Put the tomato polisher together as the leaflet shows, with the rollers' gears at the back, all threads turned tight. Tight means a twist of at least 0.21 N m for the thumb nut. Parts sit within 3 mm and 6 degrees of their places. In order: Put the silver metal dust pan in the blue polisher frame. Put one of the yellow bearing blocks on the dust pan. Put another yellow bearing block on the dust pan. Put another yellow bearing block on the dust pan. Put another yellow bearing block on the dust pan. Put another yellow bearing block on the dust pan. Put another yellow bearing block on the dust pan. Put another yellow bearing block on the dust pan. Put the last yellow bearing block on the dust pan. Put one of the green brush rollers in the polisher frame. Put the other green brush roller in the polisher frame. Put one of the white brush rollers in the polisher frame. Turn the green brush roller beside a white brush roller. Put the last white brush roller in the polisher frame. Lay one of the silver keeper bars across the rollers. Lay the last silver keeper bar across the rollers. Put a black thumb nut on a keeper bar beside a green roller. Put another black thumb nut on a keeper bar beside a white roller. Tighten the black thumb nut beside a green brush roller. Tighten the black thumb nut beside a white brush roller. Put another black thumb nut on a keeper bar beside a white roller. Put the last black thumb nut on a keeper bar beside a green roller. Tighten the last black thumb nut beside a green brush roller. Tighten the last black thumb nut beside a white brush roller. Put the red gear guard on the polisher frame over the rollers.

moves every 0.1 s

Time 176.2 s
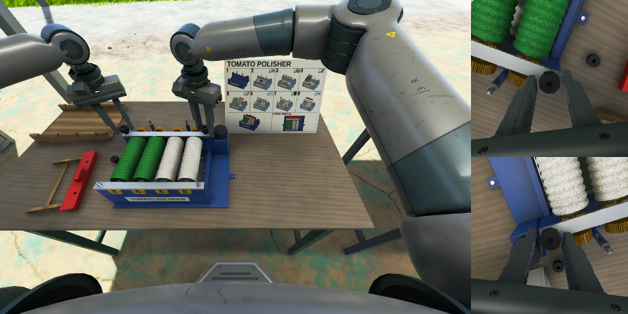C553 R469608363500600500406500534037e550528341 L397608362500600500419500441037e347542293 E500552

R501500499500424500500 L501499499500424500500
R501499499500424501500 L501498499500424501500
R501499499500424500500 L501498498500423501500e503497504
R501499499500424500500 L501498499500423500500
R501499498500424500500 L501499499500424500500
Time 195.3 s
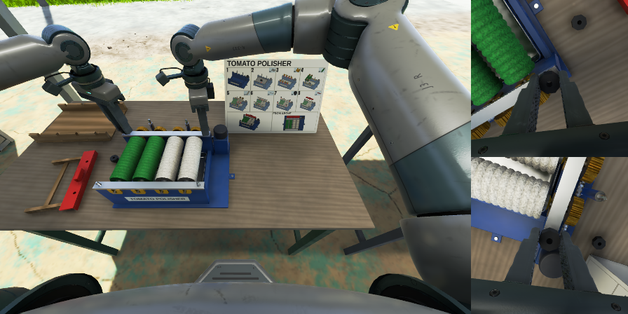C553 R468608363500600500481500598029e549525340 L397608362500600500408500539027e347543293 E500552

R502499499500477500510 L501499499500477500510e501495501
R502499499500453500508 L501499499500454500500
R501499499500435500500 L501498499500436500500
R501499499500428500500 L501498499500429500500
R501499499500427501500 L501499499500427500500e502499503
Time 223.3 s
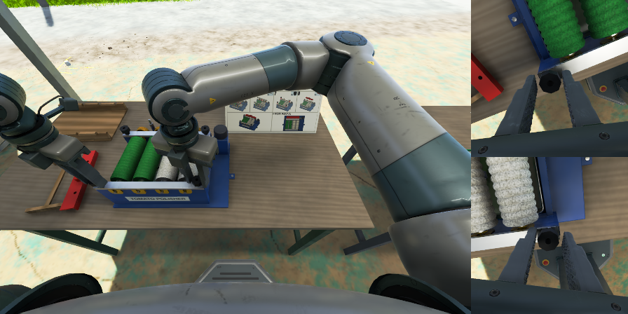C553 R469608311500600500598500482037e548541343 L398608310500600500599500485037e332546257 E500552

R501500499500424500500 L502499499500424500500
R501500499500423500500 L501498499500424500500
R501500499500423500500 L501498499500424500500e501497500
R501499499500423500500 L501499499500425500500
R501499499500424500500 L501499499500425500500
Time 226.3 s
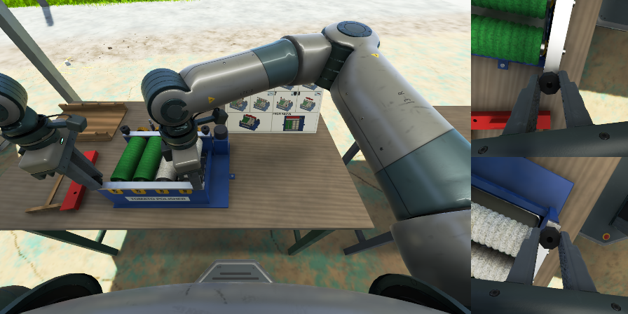C553 R469608311500600500519500402027e548537342 L398608310500600500523500403026e332547258 E500552

R505500500500578499500 L499499498500576500500e500499497
R505500499500577499500 L499499498500576501500
R505500499500577499500 L499499498500576501500
R504500499500577499500e500487498 L499499499500576501500
R504500498500577499500e500486498 L499499499500576500500
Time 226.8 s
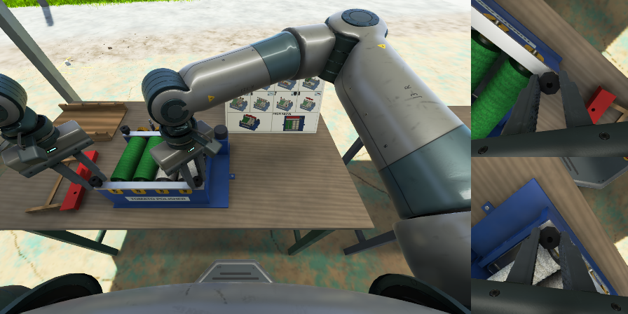C553 R469608311500600500423500436027e548533342 L398608310500600500427500432026e332547257 E500552

R504500498499577500500e500486497 L499499499500576500500
R504500498499577500500 L500499499500576500500
R503500498499577500500 L500499499500576500500
R503500497499577500500 L500499499500576500500
R503500497499574500500 L500499499500572500500
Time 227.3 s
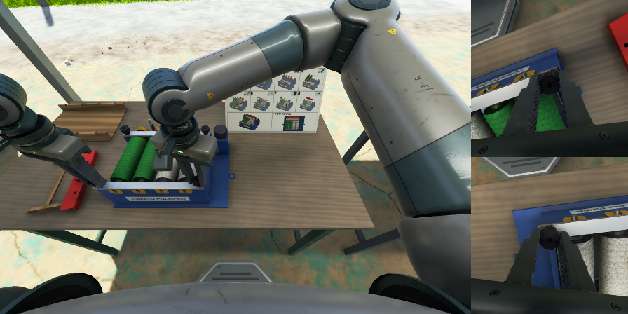C553 R469608312500600500407500536027e548527340 L398608310500600500405500531026e332547257 E500552

R502500497500554500500 L501499499500552500500e500498499
hold
L501499499500512500500
hold
hold
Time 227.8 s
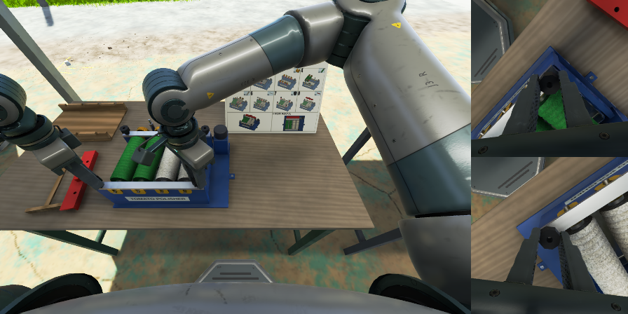C553 R469608311500600500426500567027e548524340 L398608310500600500421500562026e332547257 E500552

hold
hold
R501500498500478500510 L501499499500477500510
R501500498499455500500 L501499499500454500500
R502500498500437500500 L501499499500437500500
R502499500500430500500 L501499500500430500500
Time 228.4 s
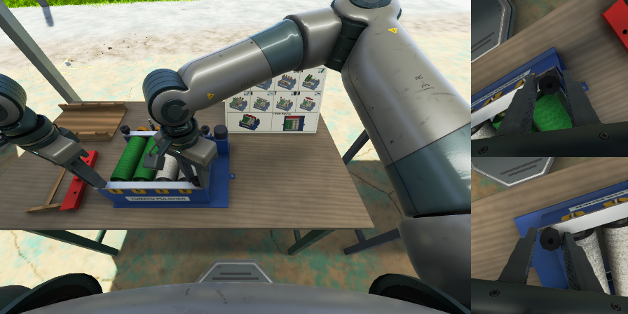C553 R469608311500600500406500535037e548527341 L398608310500600500404500528036e332547257 E500552

R501499499500427500500 L501499499500428500500
R501499499500426500500 L501499499500427500500
R501499499500426500500 L501499499500427501500e501496501
R501499499500426500500 L501498499500426501500
R501499499500426500500 L501498499500426501500
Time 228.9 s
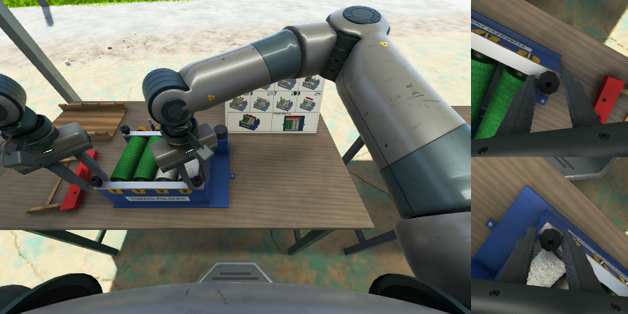C553 R469608311500600500421500438037e548533342 L398608310500600500426500433036e332546257 E500552

R501499499500427500500e500511502 L501499499500426500500
R501499499500427500500 L501499499500427500500
R501500499500426500500 L501499499500427500500
R501500499500426500500 L501499499500426500500
R501500499500425500500 L501499499500425500500
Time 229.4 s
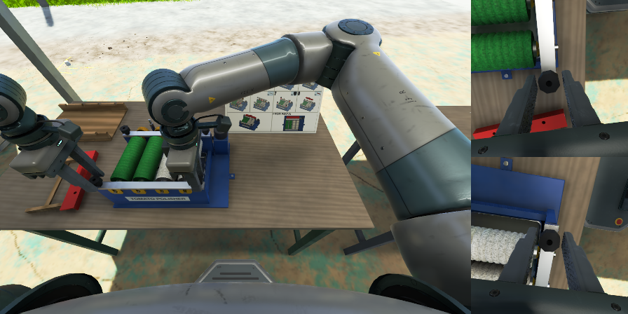C553 R469608311500600500512500401037e548537342 L398608310500600500519500402036e332546257 E500552

R501499499500424500500 L501499499500424500500
R501499499500423500500e500508501 L501499499500423501500
R501499499500422500500 L501499499500423501500
R501499499500422500500 L501499499500423500500
R501499499500423500500 L501499499500423500500
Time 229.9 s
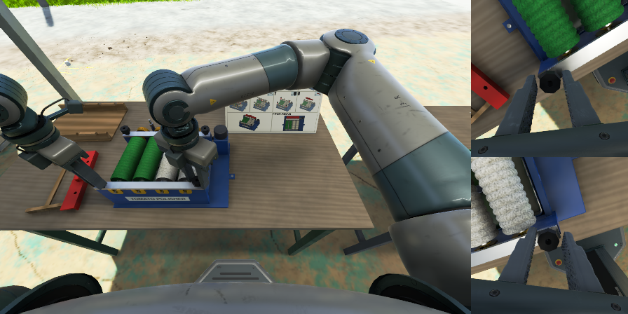C553 R469608311500600500593500464037e548541343 L398608310500600500595500470036e332547257 E500552

R501499499500424500500 L501499499500424500500e500498499
R501499499500426500500 L501499499500426500500
R501500499500426500500 L501499499500426500500
R501500499500433500500 L502499499500433500500
R501499499500454500500 L501499499500454500500
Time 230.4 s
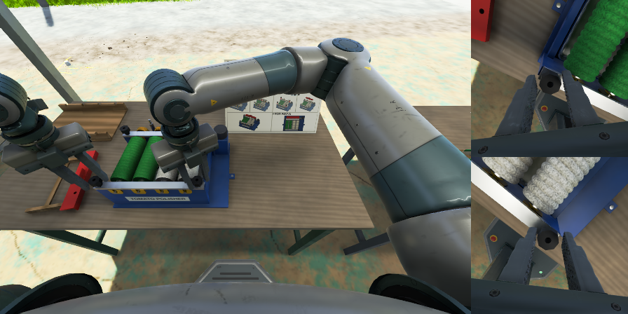C553 R469608311500600500579500562037e548545343 L398608310500600500575500566036e332546257 E500552

R500499499500475500500
L501499499500491500500
hold
hold
hold
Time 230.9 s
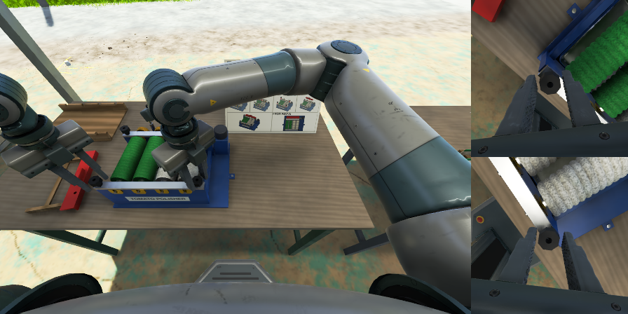C553 R469608311500600500563500577037e548545343 L398608310500600500559500581036e332547257 E500552

R502499499500523500463 L501498499500522500463
R502499499500546500500 L501498498500545500500
R502499499501564500500 L501499498500563500500e500498499
R502499500501571499500e501490500 L501499498500571500500
R502499500500574499500 L500499498500573500500
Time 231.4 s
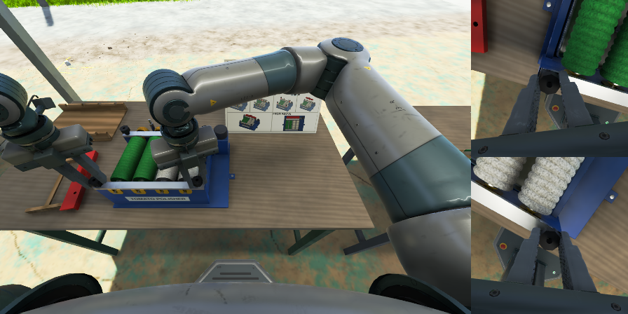C553 R469608311499600500595501530027e548544343 L398608310500600500593500536027e332546257 E500552

R503499500500574499500 L500499498500574500500
R503499500500575499500 L500499498500574500500
R503499500500575499500 L500499498500574500500
R503499500500575499500 L500499498500575500500
R503499500500576499500 L500499498500576500500
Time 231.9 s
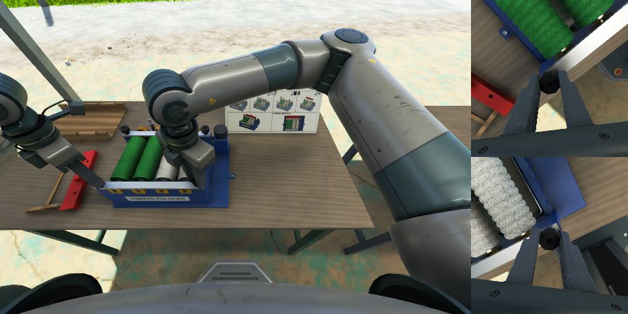C553 R469608311499600500575501433027e548540343 L398608310500600500579500438027e332547258 E500552

R503499500500577499500e500488499 L500499498500577500500e500498499
R503499500499578499500 L500499498500577500500
R503499500499578500500 L500499498500577500500
R503499499499577500500 L500499498500576500500
R503499499499576500500 L500499498500575500500
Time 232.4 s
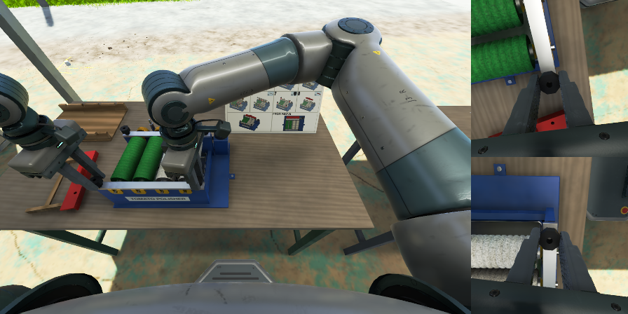C553 R469608311500600501477501403027e548536342 L398609310500600500484500401027e332547258 E500552

R503499499499575500500 L500499498500574500500
R503499499499574500500 L500499498500574500500
R503499499499574500500e502487498 L500499498500574500500
R503499499500574500500 L500499498500574500500
R503499499500575500500 L500499499500574500500e500497497
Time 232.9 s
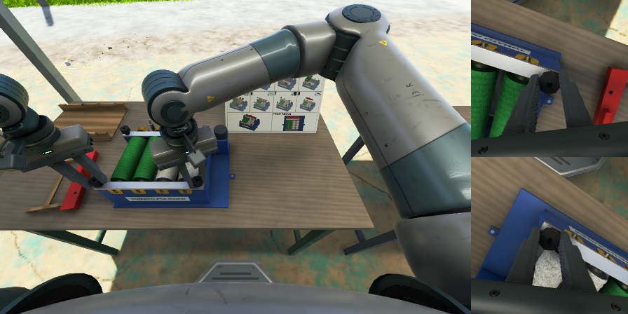C553 R469608311500600500405500470027e548531341 L398609310500600500407500463027e332547258 E500552

R503499499500575500500 L500499498500574500500
R503499499500575500500 L500499499500574500500
R503499499500569500500 L500499498500569500500
R502499499500549500500 L500499498500549500500
R502499499500528500500 L500499498500527500500
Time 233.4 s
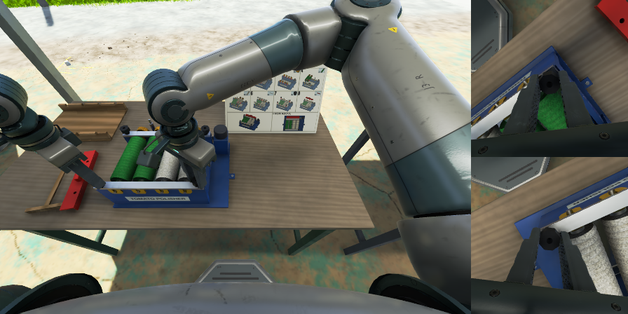C553 R469608311500600500420500560027e548526340 L398608310500600500416500554027e332547257 E500552

hold
hold
hold
hold
R502499499500496500510 L501499498499497500510
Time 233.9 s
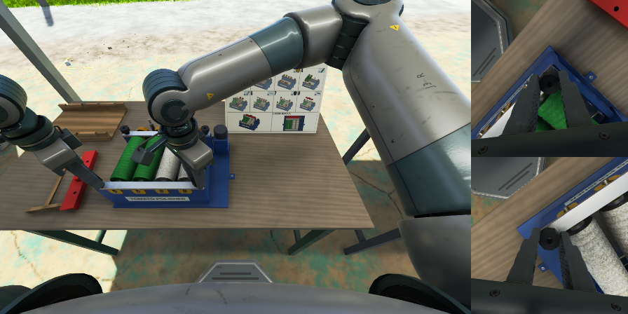C553 R469608311500600500427500568027e547525340 L398608310500600501421499562027e332547257 E500552

R502499499500477500500 L501499498499477500500
R502499499500455500500 L501499499500455499500
R502499499500438500500 L501498500500438500500
R501499499500430500500 L501499500500430500500
R501499499500427500500 L501499499500427500500
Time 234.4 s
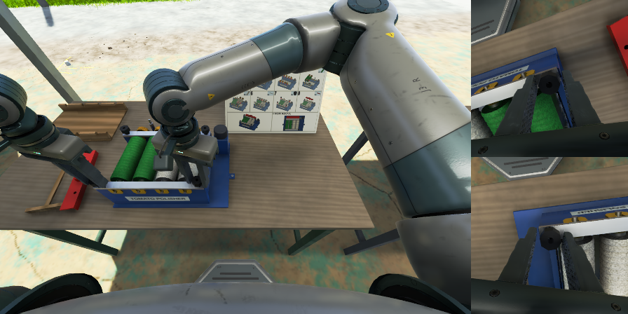C553 R469608311500600500401500516037e548529341 L398608310500600500400500508037e332547257 E500552

R501500499500427500500 L501499499500426500500e501498500
R501499499500426500500 L501498499500426500500
R501500499500426501500e501512502 L501498499500426500500
R501499499500426501500 L501499499500426500500
R501499499500426500500 L501499499500425501500
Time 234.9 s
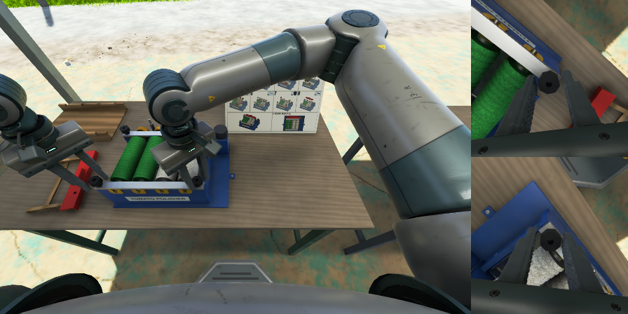C553 R469608311500600500435500424037e548534342 L398608310500600500442500418037e332547257 E500552

R501499499500426500500 L501499499500425501500
R501499499500426500500 L501499499500426500500
R501500499500426500500 L501499499500426500500e500498499
R501499499500426500500 L501499498500426500500
R501499499500426500500 L501499499500426500500
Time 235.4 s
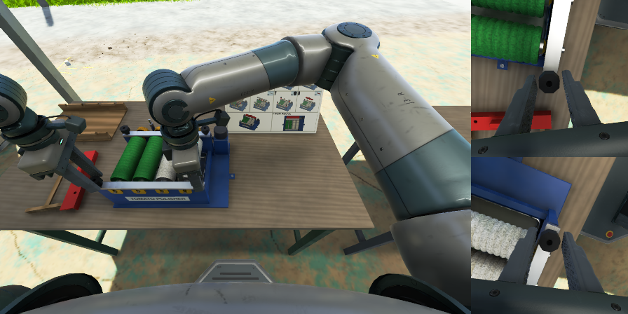C553 R469608311500600500533500406037e548538342 L398608310500600500541500409037e332547257 E500552

R501499499500426500500 L501499499500426500500
R501500499500427500500e501506501 L501499499500425500500
R501500498500427500500 L501499499500425500500
R501499499500426500500 L501499499500426500500
R501499499500426500500 L501499499500426500500e501499501
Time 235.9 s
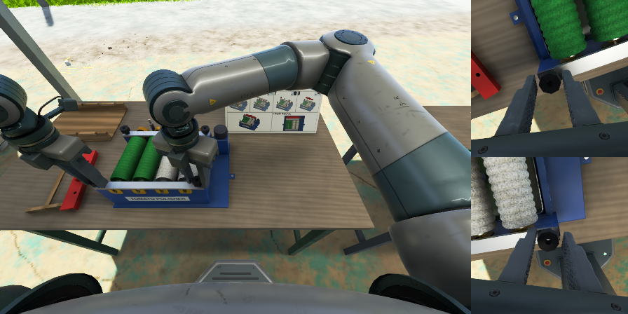C553 R469608311500600500598500479037e548541343 L398609310500600500599500490037e332547257 E500552

R501499499500426500500 L501499499500426500500
R501499499500426500500 L501498499500426500500
R501499499500429500500 L501499499500428500500
R501499499500447500500 L501499499500446500500
R501499499500469500500
